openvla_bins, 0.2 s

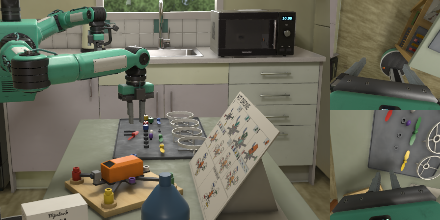R -96 32 1623, 0 97 24, 91 -10 41, 27. L -315 -241 2291, 0 97 24, 25 23 -94, 110. Base. Camera 1341, -1 -97 -24

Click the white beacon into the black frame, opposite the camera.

136 123 164 126 118 125 62 128 128 128 128 128 128 255 128 128 128
